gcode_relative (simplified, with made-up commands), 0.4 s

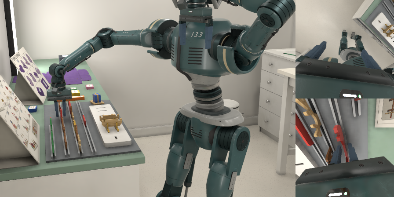R 425 -524 45, 0 1 -100, 91 -41 -1, 22. L 237 165 431, 0 0 -100, 0 -100 0, 110. Base. Camera 1205 1122 620, -60 -75 -27, -78 62 -1

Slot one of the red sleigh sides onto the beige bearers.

T1 G91 G1 X0.2 Y0.1 Z-5.2 A0.0 B0.0 C0.0 S0.0
